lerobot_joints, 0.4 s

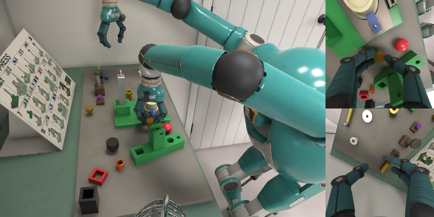R joints 133 73 -85 47 100 -107 -34, 614 -438 206, -1 0 -100, 78 63 -1, 51, tips 0 -35 145, 12 34 146, -12 34 146. L joints 148 30 -107 81 124 -71 40, 505 -65 74, 0 -1 -100, -87 50 0, 19, tips 0 19 145, 12 -17 147, -12 -17 147. Torso joints 336. Base. Camera 603 552 599, -17 -78 -61, -98 18 5
{"right_j1.pos": 133.2, "right_j2.pos": 73.1, "right_j3.pos": -84.8, "right_j4.pos": 47.4, "right_j5.pos": 99.8, "right_j6.pos": -107.4, "right_j7.pos": -34.5, "right_grip.pos": 41, "right_thumb_x.pos": 0.0, "right_thumb_y.pos": -34.7, "right_thumb_z.pos": 145.1, "right_index_x.pos": 11.5, "right_index_y.pos": 33.8, "right_index_z.pos": 146.0, "right_middle_x.pos": -11.5, "right_middle_y.pos": 33.7, "right_middle_z.pos": 146.3, "left_j1.pos": 147.9, "left_j2.pos": 30.4, "left_j3.pos": -107.1, "left_j4.pos": 81.0, "left_j5.pos": 124.3, "left_j6.pos": -71.1, "left_j7.pos": 39.9, "left_grip.pos": 15, "left_thumb_x.pos": 0.0, "left_thumb_y.pos": 18.8, "left_thumb_z.pos": 145.3, "left_index_x.pos": 11.5, "left_index_y.pos": -17.2, "left_index_z.pos": 146.5, "left_middle_x.pos": -11.5, "left_middle_y.pos": -17.3, "left_middle_z.pos": 147.2, "t1.pos": 336.5, "forward.pos": 0.0, "left.pos": 0.0, "turn_left.pos": 0.0}

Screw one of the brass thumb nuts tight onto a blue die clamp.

{"right_j1.pos": 134.7, "right_j2.pos": 73.2, "right_j3.pos": -88.1, "right_j4.pos": 47.4, "right_j5.pos": 101.8, "right_j6.pos": -106.5, "right_j7.pos": -34.7, "right_grip.pos": 41, "right_thumb_x.pos": 0.0, "right_thumb_y.pos": -34.8, "right_thumb_z.pos": 144.9, "right_index_x.pos": 11.5, "right_index_y.pos": 33.5, "right_index_z.pos": 145.8, "right_middle_x.pos": -11.5, "right_middle_y.pos": 33.8, "right_middle_z.pos": 146.2, "left_j1.pos": 152.9, "left_j2.pos": 25.5, "left_j3.pos": -107.5, "left_j4.pos": 75.8, "left_j5.pos": 130.2, "left_j6.pos": -73.7, "left_j7.pos": 65.8, "left_grip.pos": 3, "left_thumb_x.pos": 0.0, "left_thumb_y.pos": 1.8, "left_thumb_z.pos": 138.3, "left_index_x.pos": 11.5, "left_index_y.pos": -4.0, "left_index_z.pos": 141.4, "left_middle_x.pos": -11.5, "left_middle_y.pos": -2.2, "left_middle_z.pos": 141.1, "t1.pos": 336.3, "forward.pos": 0.0, "left.pos": 0.0, "turn_left.pos": 0.0}
